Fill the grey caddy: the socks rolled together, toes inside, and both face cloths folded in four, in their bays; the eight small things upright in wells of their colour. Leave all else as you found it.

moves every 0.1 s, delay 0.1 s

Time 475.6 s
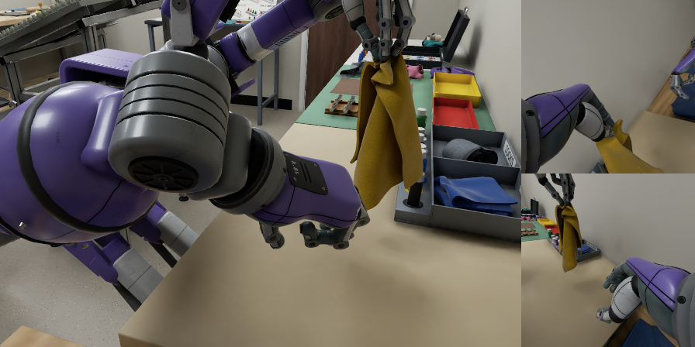C526 R509556342500590543598491518041t515519625i524574625m506574625r490540566e430548349 L540520398524593471441538571000t510464625i517450625m501449625r490457556e535508498

hold
hold
hold
hold
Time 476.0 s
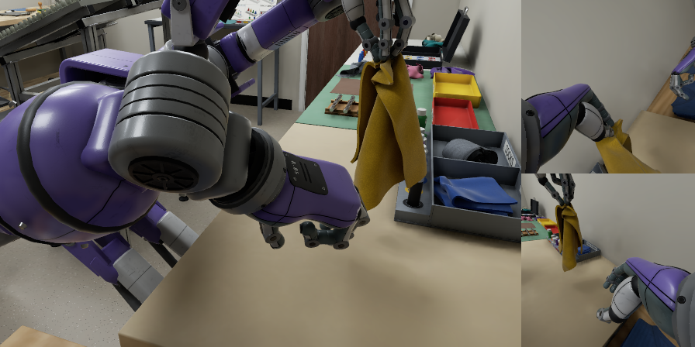C526 R509556342500590543598491518041t515519625i524574625m506574625r490540566e430548349 L540520398524593471441538571000t510464625i517450625m501449625r490457556e535508498

hold
hold
hold
hold
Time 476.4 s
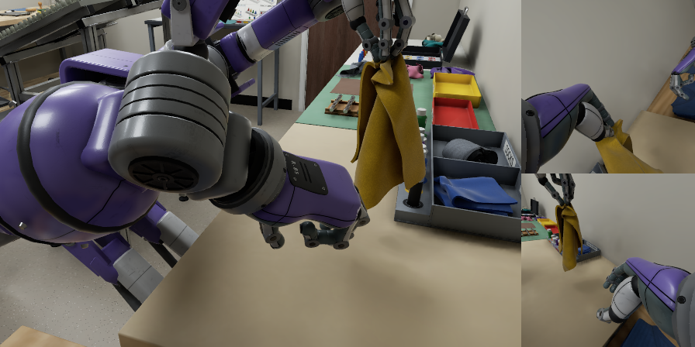C526 R509556342500590543598491518041t515519625i524574625m506574625r490540566e430548349 L540520398524593471441538571000t510464625i517450625m501449625r490457556e535508498

hold
hold
hold
hold
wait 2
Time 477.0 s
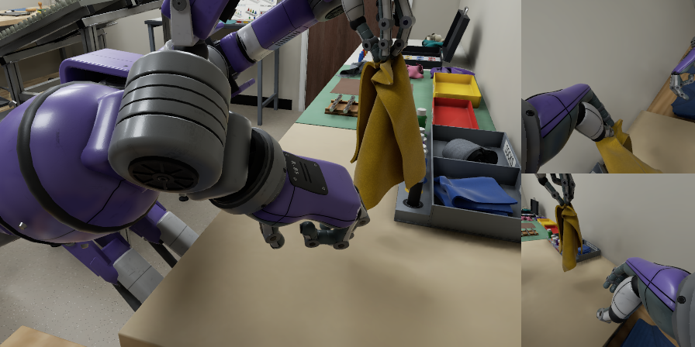C526 R509556342500590543598491518041t515519625i524574625m506574625r490540566e430548349 L540520398524593471441538571000t510464625i517450625m501449625r490457556e535508498

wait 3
L501500499500499501500
L503500497501499501500
L504500495
L506500494501499501500
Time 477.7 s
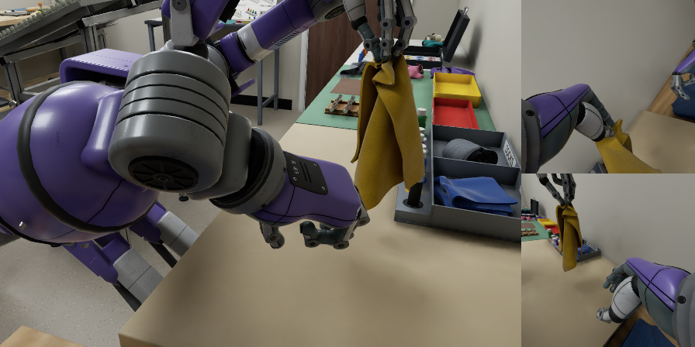C526 R509556342500590543598491518041t515519625i524574625m506574625r490540566e430548349 L540520397524593472440537571000t510464625i517450625m501449625r490457556e535508497

L508500492502498502500
L509500490502498502500
L511500488502499502500
L512499486502498502500
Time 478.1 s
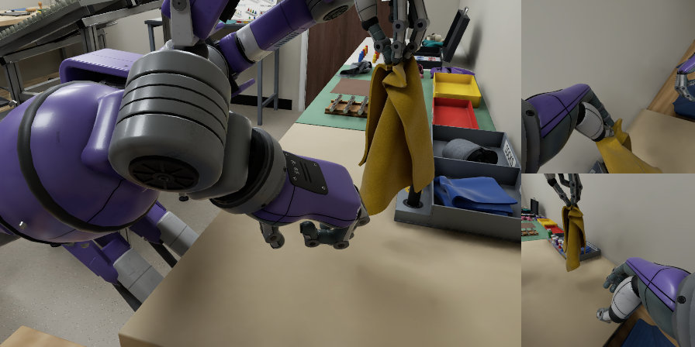C526 R509556342500590543598492518041t515519625i524574625m506574625r490540566e430548349 L544520393522595476437533571000t510465625i517451625m501449625r490457556e533508491

L513499485503498502500
L513500485503498503500e488496482
L513500486502498503500e486493483
L513498487502498502500e486497481
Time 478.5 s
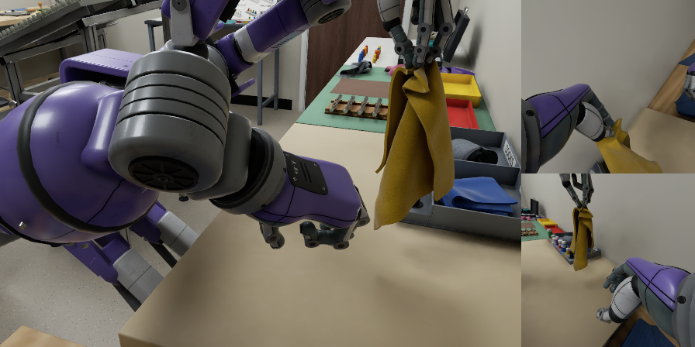C526 R509556342500590543598491518041t515519625i524574625m506574625r490540566e430548349 L550520387518596481434526570000t510465625i518451625m501449625r490457556e528507483

L512499488502498501500e488501480
L509500489502498501500
L507500491
L506500494501499501500
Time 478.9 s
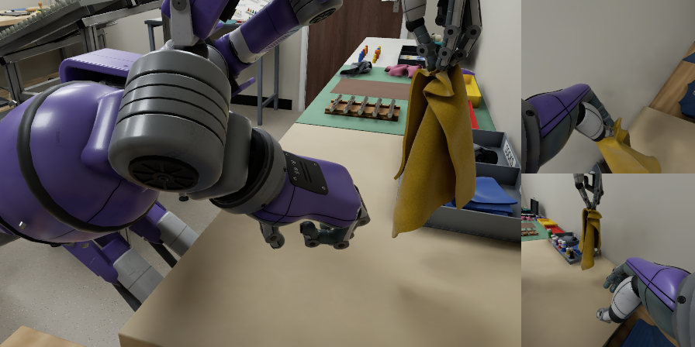C526 R509556342500590543598491518041t515519625i524574625m506574625r490540566e430548349 L554520382516597484431522569000t510464625i518451625m501449625r490457556e523508476

L505500496
L502500497
hold
hold
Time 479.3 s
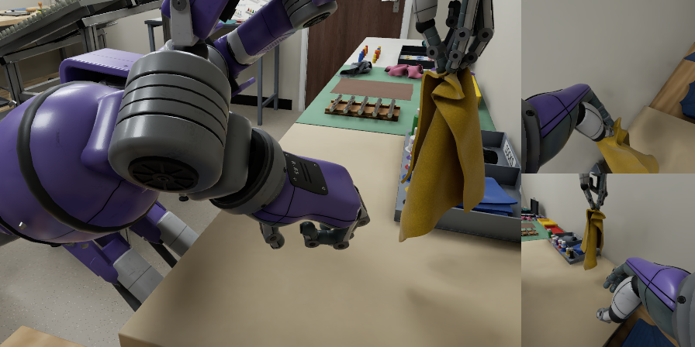C526 R509556342500590543598491518041t515519625i524574625m506574625r490540566e430548349 L556520380515598485431521569000t510464625i518451625m501449625r490457556e521509472

hold
hold
hold
hold
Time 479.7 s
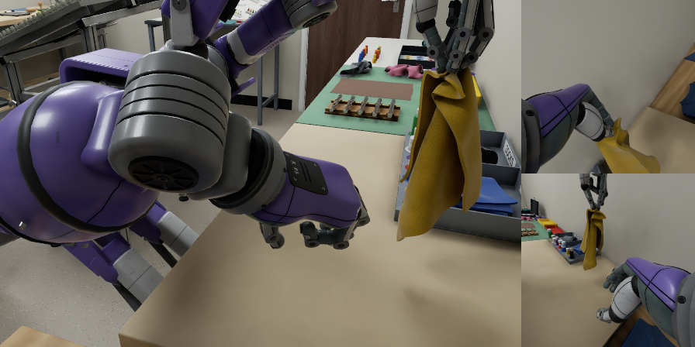C526 R509556342500590543598491518041t515519625i524574625m506574625r490540566e430548349 L556520380515598485431521569000t510464625i518451625m501449625r490457556e521509472

hold
hold
hold
hold
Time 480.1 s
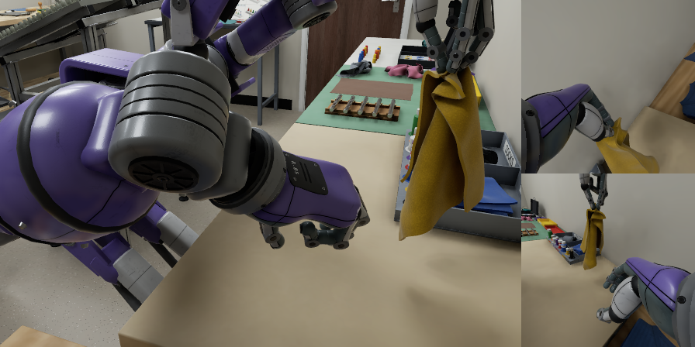C526 R509556342500590543598491518041t515519625i524574625m506574625r490540566e430548349 L556520380515598485431521569000t510464625i518451625m501449625r490457556e521509472

hold
hold
hold
hold
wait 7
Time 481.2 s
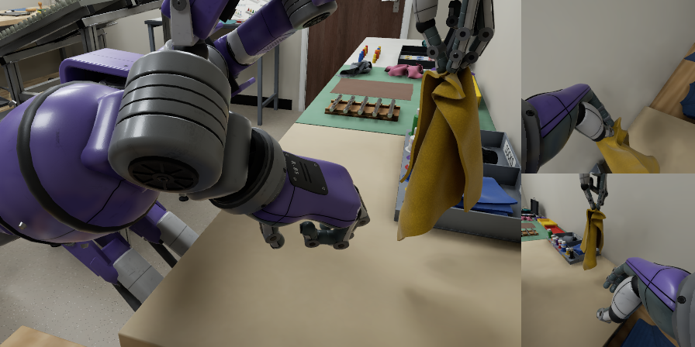C526 R509556342500590543598491518041t515519625i524574625m506574625r490540566e430548349 L556520380515598485431521569000t510464625i518451625m501449625r490457556e521509472

hold
hold
R502501502502501500500t500505500i500495500m500496500
R505502505504503500500t500506500m500495500
R509504508506506501500t500506500i500494500m500495500
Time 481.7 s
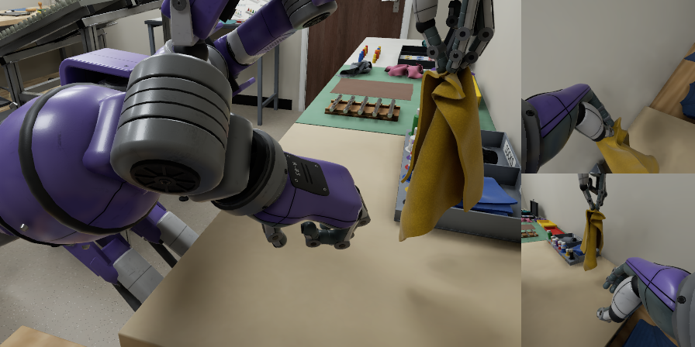C526 R510557343501589546598491515033t515523625i524571626m506571625r490540566e429548349 L556520380515598485431521569000t510464625i518451625m501449625r490457556e521509472

R511505511508508501500t500503499i500498500m500499500
R514505513510509500500t501510498i499494499m500496499r500500498
R516507514512511501500t500502500i500498500m500499500r500501500
R517508516513512501500t500507499i500496499m500496499r500500499
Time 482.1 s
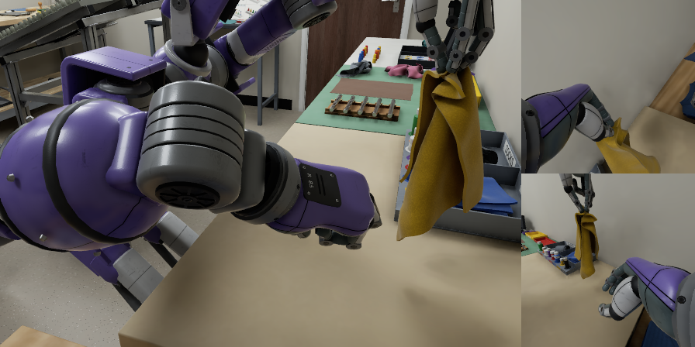C526 R516558348506583556600491502022t516530624i523566625m506568625r490540565e428549349 L556520380515598485431521569000t510464625i518451625m501449625r490457556e521509472

R517507516513511500500t499496501i500502501m500500501r500500501
R516507516512511500500i500502500
R517507517512512501500
R517507518513512500500
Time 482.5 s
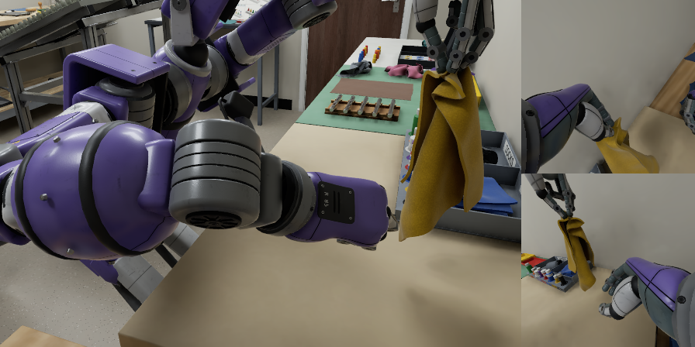C526 R524561357517569570598495481025t515527624i524567625m506567626r490540566e424550350 L556520380515598485431521569000t510464625i518451625m501449625r490457556e521509472

R518507520513512499500
R518507522512511499500
R520507524512511498500
R521506527512512497500
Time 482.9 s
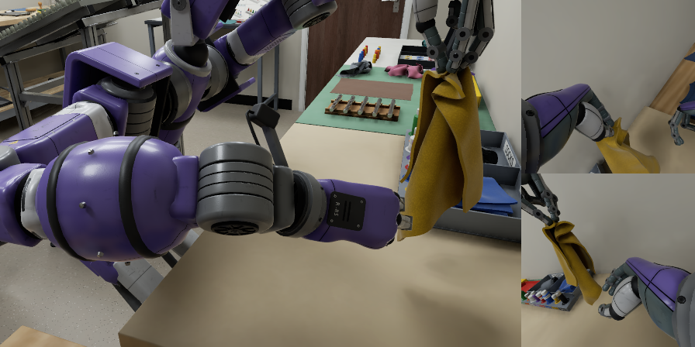C526 R533564367531555578593498464026t515527625i524567625m506567626r490540566e423550350 L556520380515598485431521569000t510464625i518451625m501449625r490457556e521509472

R521506530512512496500
R519505528510510496500
R516503524507508496500
R511502517505505497500
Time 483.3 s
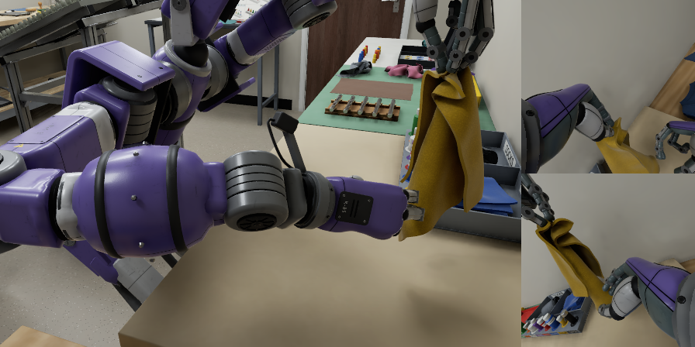C526 R542566379546541579586500450026t515527625i524567625m506567626r490540566e425552350 L556520380515598485431521569000t510464625i518451625m501449625r490457556e521509472

R506501511504503498500
R503500505
hold
hold
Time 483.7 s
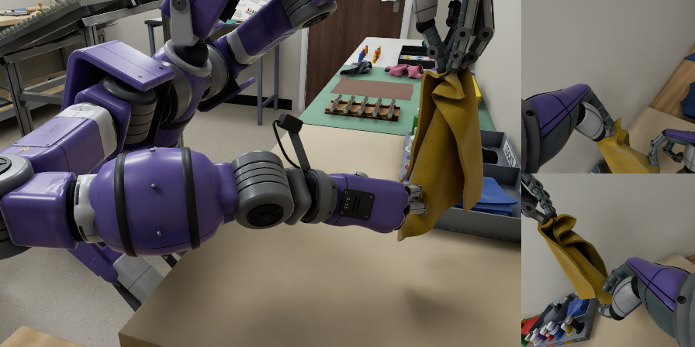C526 R544566382549537579585500448026t515527625i524567625m506567626r490540566e426553350 L556520380515598485431521569000t510464625i518451625m501449625r490457556e521509472

hold
R501500501
R501500503
R502501505
R504500507
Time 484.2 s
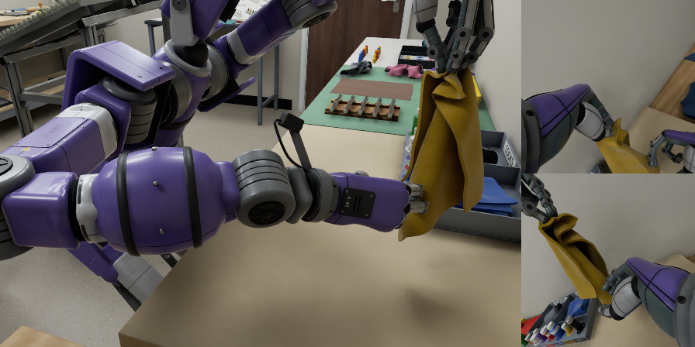C526 R545566383549537579585500448026t515527625i524567625m506567626r490540566e426553350 L556520380515598485431521569000t510464625i518451625m501449625r490457556e521509472

R505500509
R505500511
R505498511
R505496509
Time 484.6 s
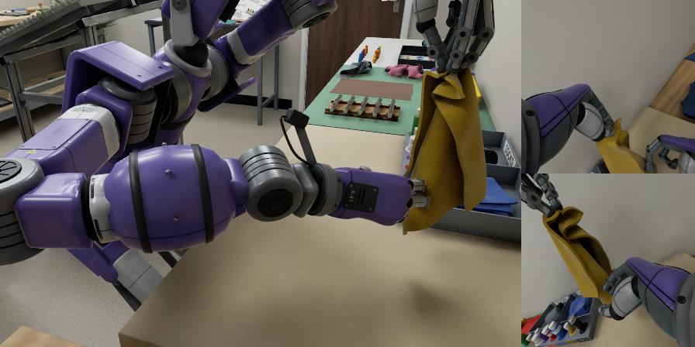C526 R547566387549537579585500448026t515527625i524567625m506567626r490540566e428553349 L556520380515598485431521569000t510464625i518451625m501449625r490457556e521509472

R505496507
R504496506
R503497505
Re501496499
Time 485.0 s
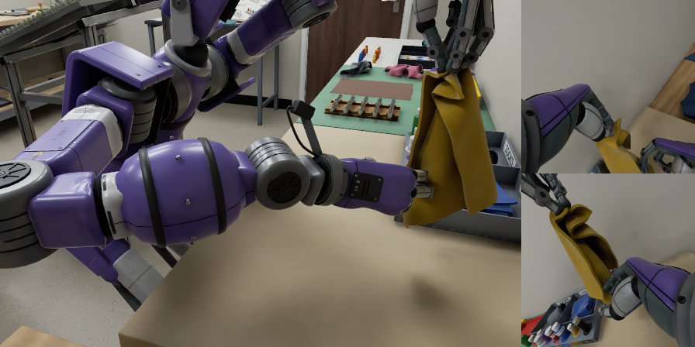C526 R549564390549537579585500447026t515527625i524567625m506567626r490540566e431554349 L556520380515598485431521569000t510464625i518451625m501449625r490457556e521509472

hold
R500499500
hold
hold
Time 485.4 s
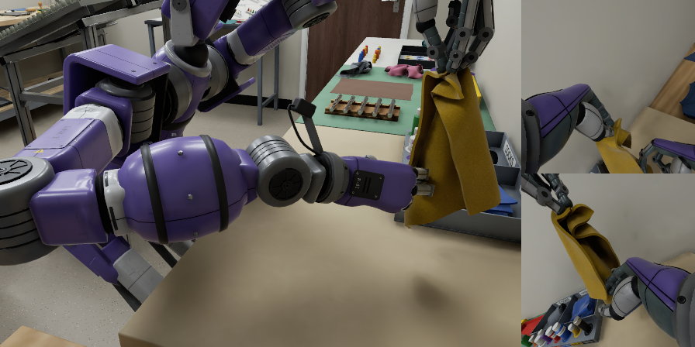C526 R549564390549537579585500447026t515527625i524567625m506567626r490540566e432553349 L556520380515598485431521569000t510464625i518451625m501449625r490457556e521509472

hold
hold
hold
hold
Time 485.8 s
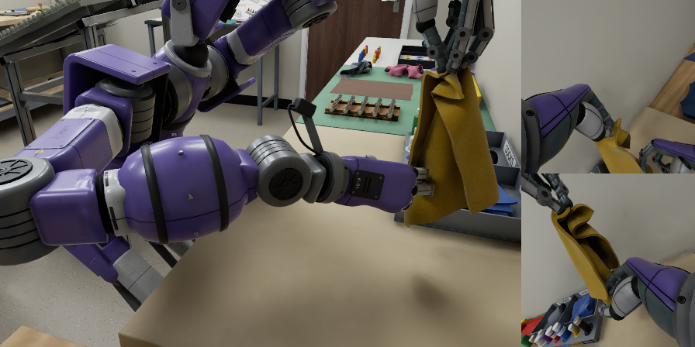C526 R549564390549537579585500448026t515527625i524567625m506567626r490540566e432553349 L556520380515598485431521569000t510464625i518451625m501449625r490457556e521509472

hold
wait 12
R500499501
R501499502
R502498503
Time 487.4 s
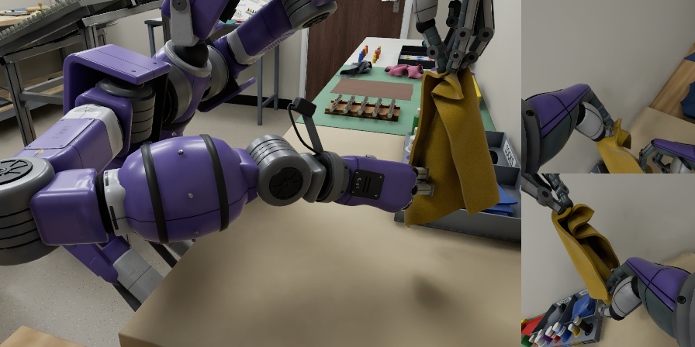C526 R549563390549537579585500447026t515527625i524567625m506567626r490540566e432553349 L556520380515598485431521569000t510464625i518451625m501449625r490457556e521509472

R502497503
R502496504
R502496504500501500500
R502496504
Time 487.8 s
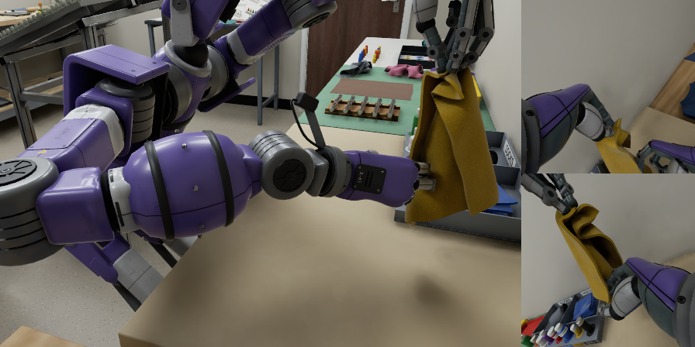C526 R550562392549537579585500447026t515527625i524567625m506567626r490540566e433553349 L556520380515598485431521569000t510464625i518451625m501449625r490457556e521509472

R502497503
R502498502
hold
R500500501
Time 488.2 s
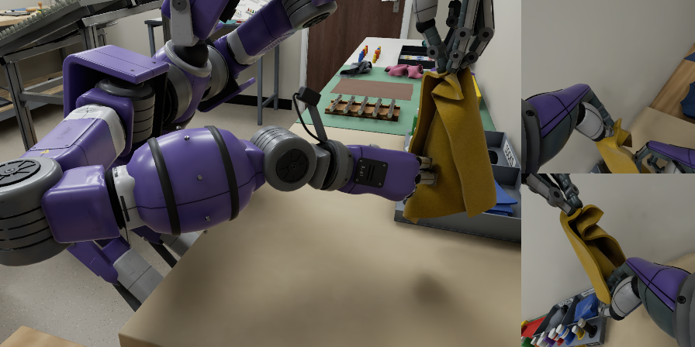C526 R551561393549537579585500447026t515527625i524567625m506567626r490540566e435553349 L556520380515598485431521569000t510464625i518451625m501449625r490457556e521509472

hold
R500500500
hold
hold
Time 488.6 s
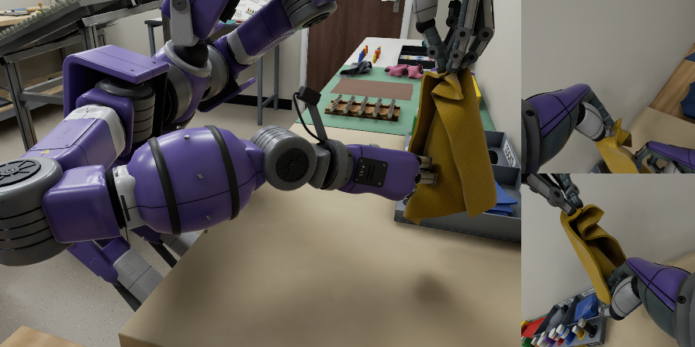C526 R551561393549537579585500447026t515527625i524567625m506567626r490540566e435553349 L556520380515598485431521569000t510464625i518451625m501449625r490457556e521509472

hold
hold
hold
Rt500506500i500496500m500494500
hold
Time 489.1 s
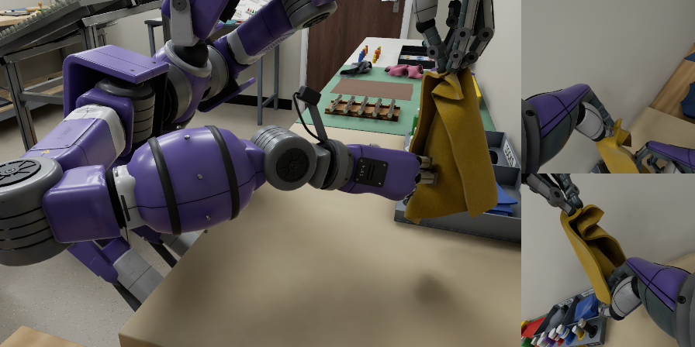C526 R551561393549537579585500447026t515527625i524567625m506567626r490540566e435553349 L556520380515598485431521569000t510464625i518451625m501449625r490457556e521509472

Rt500506500i500496501m500494500
Rt500505500i500496501m500494500
Rt500505500i500495500m500494500
Rt500505500i500493500m500494500
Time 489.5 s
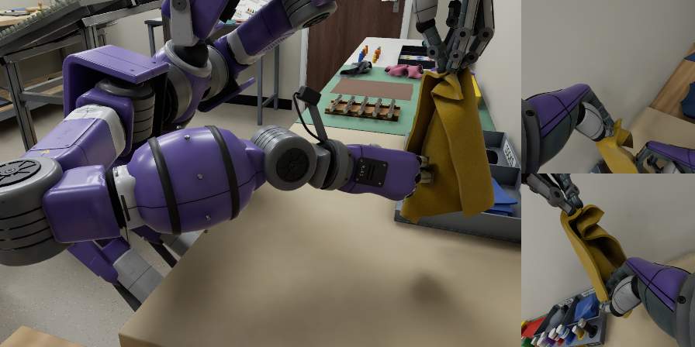C526 R551561393549537579585500447011t515534625i524561626m506559626r490540566e435553349 L556520380515598485431521569000t510464625i518451625m501449625r490457556e521509472

Rt500505500i500493500m500494500
Rt500505500i500493500m500494500
Rt500506500i500492499m500494499
Rt500508499i500492498m500493499
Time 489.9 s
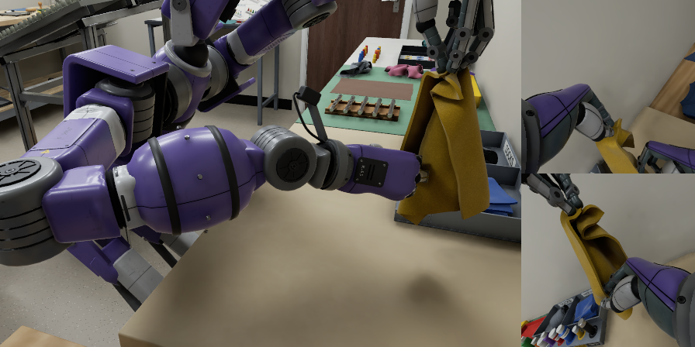C526 R551561393549537579585500447001t515538625i524554627m506553627r490540566e435553349 L556520380515598485431521569000t510464625i518451625m501449625r490457556e521509472

Rt501509497i499494498m500495497
Rt502521492i496489496m499489494r500500498
Rt503531486i494485494m498484491r500500497
Rt504534484i494483492m497483490r500500497
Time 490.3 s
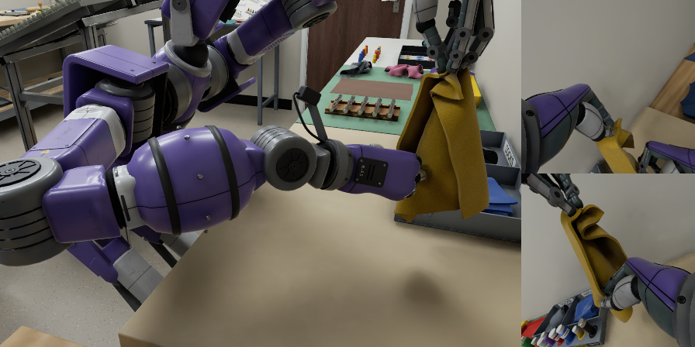C526 R551561393549537579585500447000t515538626i524551626m507552627r490540565e435553349 L556520380515598485431521569000t511464625i518451625m501449625r490457556e521509472

Ri497484493r500500497
Rr500500497
Rr500500497
Rt505533485r500500497
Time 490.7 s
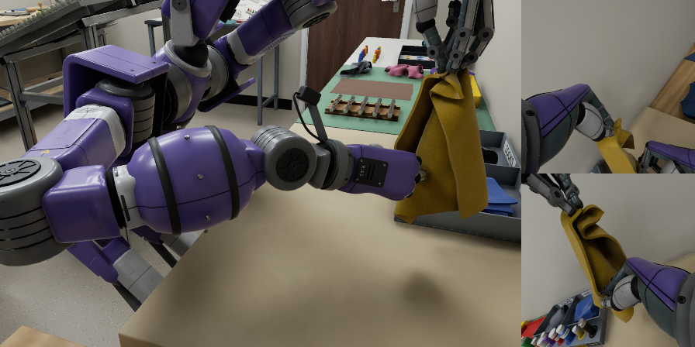C526 R551561393549537579585500447000t514539625i522551626m507551626r490540561e435553349 L556520380515598485431521569000t511464625i518451625m501449625r490457556e521509472

Rr500501497
hold
Rr500501498
Rr500501499
hold
Rr500501499
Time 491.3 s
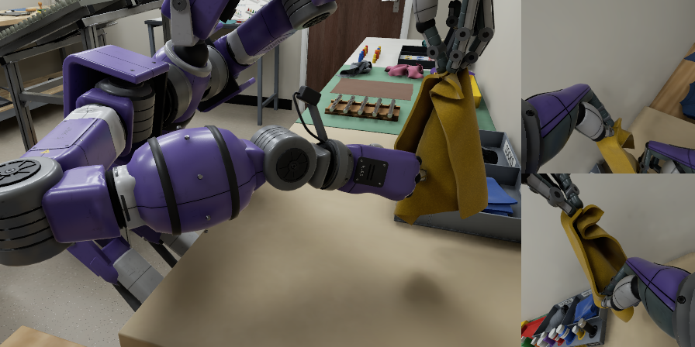C526 R551561393549537579585500447000t514539625i521551626m507551626r490542556e435553349 L556520380515598485431521569000t511464625i518451625m501449625r490457556e521509472

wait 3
R499500497498499501500 L500500501
R497501493496498502500 L500500502
R495501489495497502500 L500501503
R494501486494496503500 L499501505
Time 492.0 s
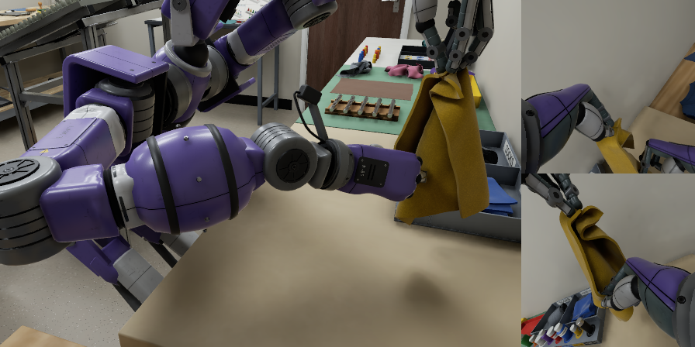C526 R550561392548540578585500448000t514539625i521551626m507551626r490543556e434553349 L556520380515598485431521569000t511464625i518451625m501449625r490457556e521509473

R492500482492495505500 L499501507501499501500
R491499480491494505500 L499502507
R491499480490494505500 L498502507
R491498482490494505500 L498502509
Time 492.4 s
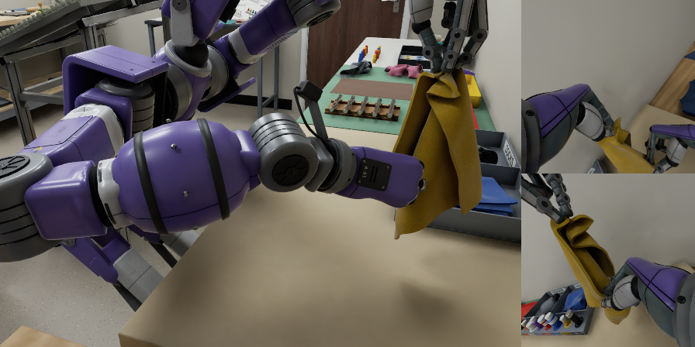C526 R546562383538553576590500455000t513539625i521551626m507551626r490543556e433551349 L555521383515598486430520569000t511464625i517451625m501449625r490457556e524508477

R491497484490494505500 L497502510500501501500
R492496485489494505500 L497502510
R493494487489494504500 L497502510501501501500
R494493488489495504500 L496503510
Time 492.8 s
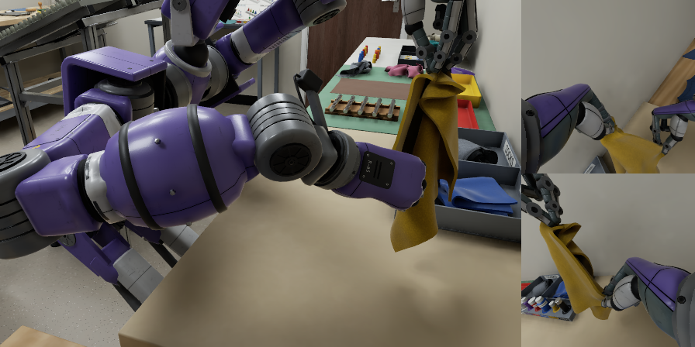C526 R542561376527568569593500464000t513539625i521551626m507551626r490543556e434550349 L554522387514598486431520569000t513460624i518453624m501449625r490457556e528508482

R494492489489495504500 L496503511501501501500
R493490491489495504500 L496503511
R493487493488495504500 L496504511501501501500
R494486494488496503500 L496504511502502501500e504497512
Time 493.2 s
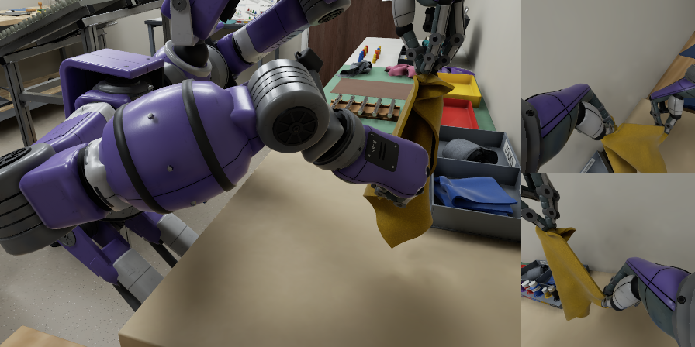C526 R539558371519578560595500470000t513539625i521551626m507551626r490543556e437549348 L552523392513598487431518570000t513460624i518452624m501449625r490457556e530508486

R495485495489496503500 L496504511
R495483496489495503500 L495504512501501501500
R495481497488495502500 L495505512501501501500
R495479498488495502500 L495505511501502501500
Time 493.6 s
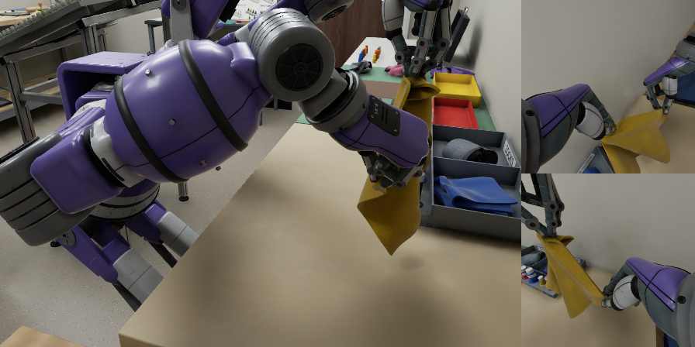C526 R536551368511588546597500477000t513540625i521551626m507551626r490543556e441546349 L550525397511599488433516572000t513460624i518452624m501449625r490457556e532508491

R495478499489495502500 L495505511501502501500
R495477500489495502500 L495506511
R495476500488495502500e512485503 L495507511501501501500
R496477500488495502500e512483504 L495507510501502501500
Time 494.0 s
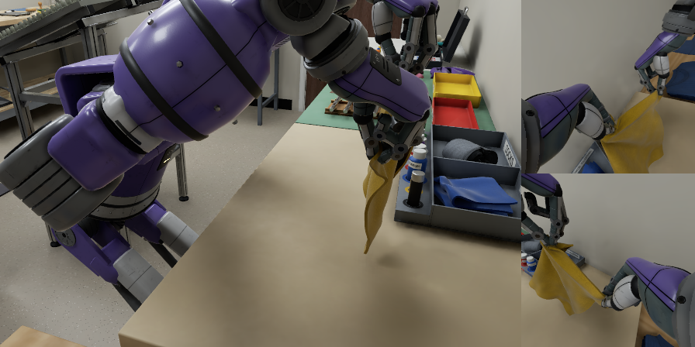C526 R534542367506595531599499484000t513540625i521551626m507551626r490543556e447541349 L548528401510599489434515574000t514460624i518452624m501449625r490457556e535509496

R497479501490496502500 L496506509
R497484501492497501500 L497504508501501501500
R498488500495498500500 L498502506
R498493499497498501500 L498502503
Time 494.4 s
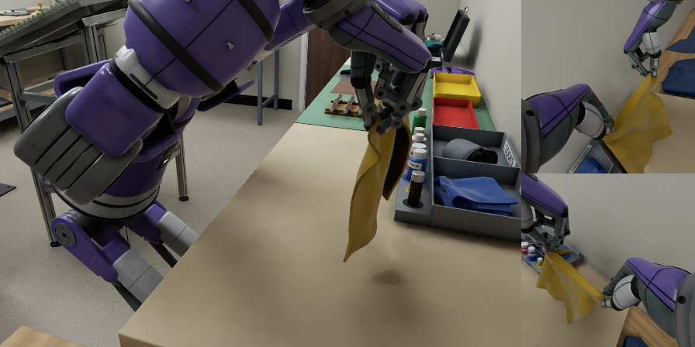C526 R532533367502599516600500490000t513539625i521551626m507551626r490543556e452535351 L546530405509599489435514575000t514459624i518451625m501449625r490457556e537510500

R499496499498499501500 L500501502501500500500
hold
hold
hold
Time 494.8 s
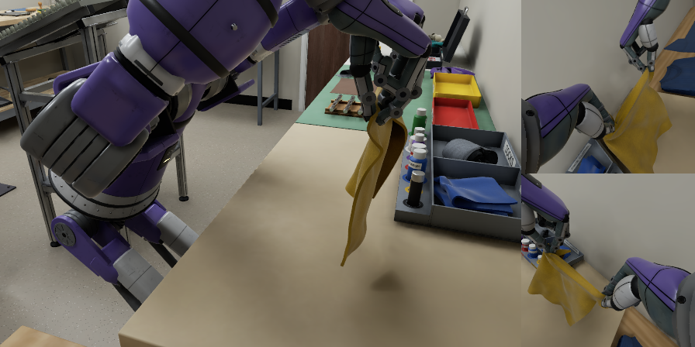C526 R531531367501599513600500492000t514539625i521552626m507551626r490543556e454534351 L545531406508599490436513575000t515459623i518451625m501449625r490457556e537510501

hold
hold
hold
hold
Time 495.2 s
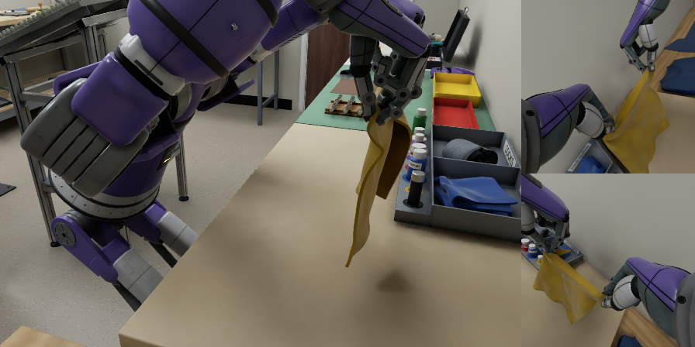C526 R531531367501599513600500492000t514539625i521552626m507551626r490543556e454534351 L545531406508599490436513575000t515459623i518451625m501449625r490457556e537510501

hold
hold
hold
hold
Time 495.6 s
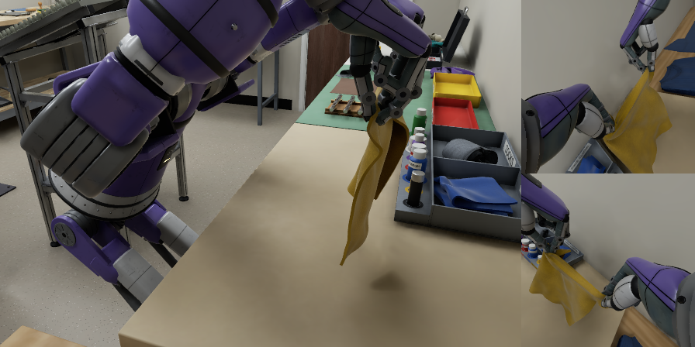C526 R531531367501599513600500492000t514539625i521552626m507551626r490543556e454534351 L545531406508599490436513575000t515459623i518451625m501449625r490457556e537510501

hold
hold
hold
hold
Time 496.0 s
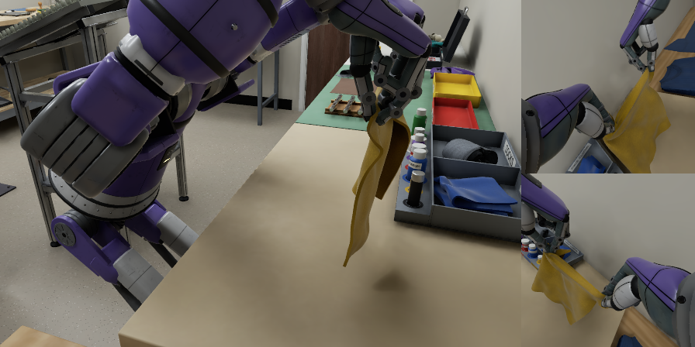C526 R531531367501599513600500492000t514539625i521552626m507551626r490543556e454534351 L545531406508599490436513575000t515459623i518451625m501449625r490457556e537510501

hold
hold
hold
hold
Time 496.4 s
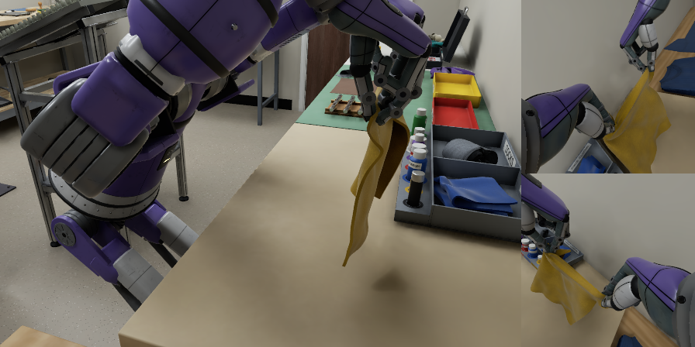C526 R531531367501599513600500492000t514539625i521552626m507551626r490543556e454534351 L545531406508599490436513575000t515459623i518451625m501449625r490457556e537510501

hold
hold
hold
hold
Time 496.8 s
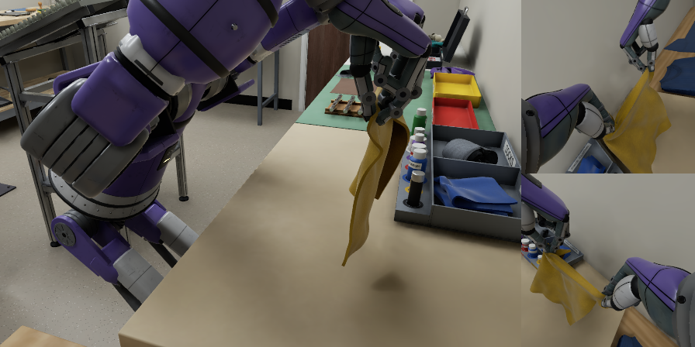C526 R531531367501599513600500492000t514539625i521552626m507551626r490543556e454534351 L545531406508599490436513575000t515459623i518451625m501449625r490457556e537510501

hold
hold
R499501499 L500500501500499500500
R499502499499499499500 L500501501500497500500
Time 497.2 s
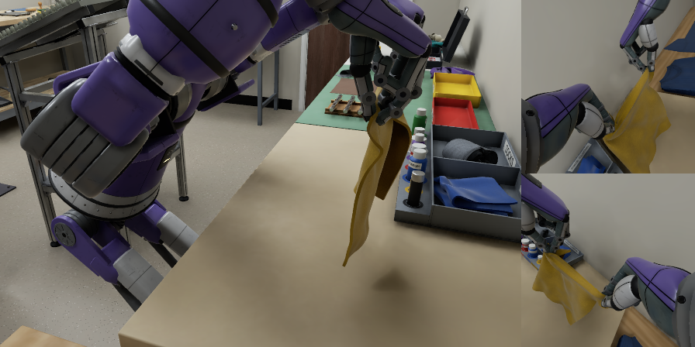C526 R531531367501599513600500492000t514539625i521552626m507551626r490543556e454534351 L545531406508599490435513575000t515459623i518451625m501449625r490457556e537510501

R498503499499498499500 L500502501501495499500
R498504499498497499500 L499503501501493499500
R498504499498496499500 L498503501500491500500
R498505500498496499500 L498504501500489500500
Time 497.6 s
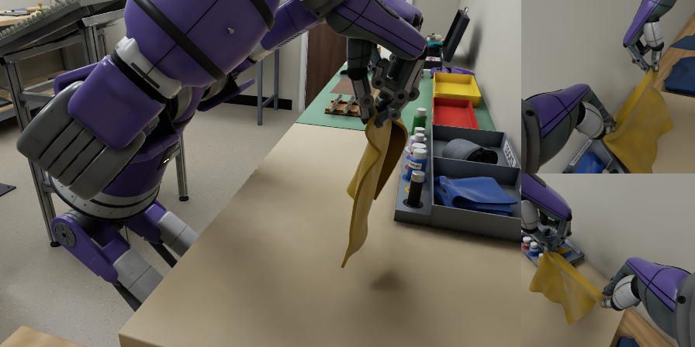C526 R531532367502599510600499496000t514539625i521552626m507551626r490543556e452535351 L545532406509599490429513570000t515459624i518451625m501449625r490457556e536509500

R497505500497496499500 L498505500501489499500
R497505499497496499500 L498504500501489499500e499503490
R497505499497496499500 L498504501500489500500
R498505500497496499500 L498505501500489500500
